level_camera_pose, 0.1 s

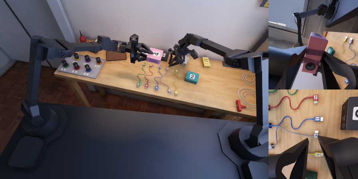R 234 638 635, -32 95 -3, 7 5 100, 22. L 85 477 540, 95 5 -31, -5 100 1, 29. Camera 695, 0 82 57, 100 0 0
R558659409468595497507505600022 L521619385595505469495600501029

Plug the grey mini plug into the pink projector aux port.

R559661409469595499508504600022 L520618386596499471500600495019
